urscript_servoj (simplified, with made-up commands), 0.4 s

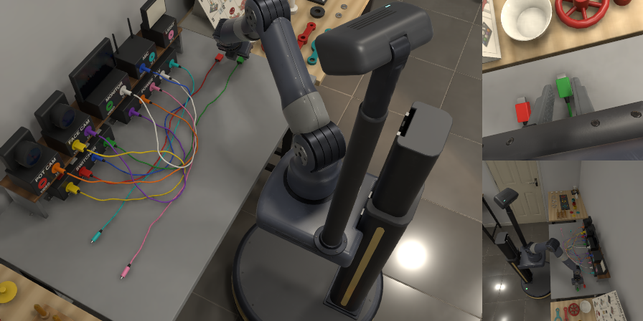R joints 33 55 77 -41 37 84, 498 -387 35, 3 -49 -87, -100 -7 0, 28. Torso joints 488. Base. Camera -123 783 1320, 26 -50 -83, -88 -47 0
servoj([0.5737, 0.9588, 1.3420, -0.7167, 0.6413, 1.4734])
rq_move(190)
set_torso([0.488])
set_base([0.000, 0.000, 0.0000])

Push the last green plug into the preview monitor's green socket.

servoj([0.5699, 1.0019, 1.3340, -0.7478, 0.6239, 1.5264])
set_base([0.000, 0.000, -0.0002])
